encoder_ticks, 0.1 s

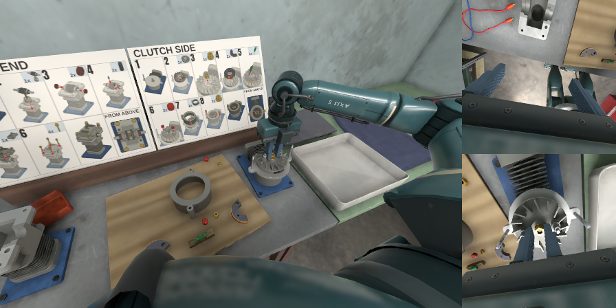R joints 75 64 -76 110 -96 92 -132, 427 -298 922, 0 0 -100, -5 -100 0, 18. L joints 126 78 -90 124 -63 114 -129, 299 330 1127, 0 0 -100, 0 -100 0, 110. Torso joints 380. Base. Camera 105 -30 1311, 66 -27 -70, -37 -93 0
2902,2771,1180,3296,956,3099,549,18,3486,2940,1020,3454,1334,3349,583,110,380,0,0,2048

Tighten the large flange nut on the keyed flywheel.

2904,2770,1181,3294,957,3101,548,0,3485,2941,1020,3453,1333,3349,582,110,380,0,0,2048
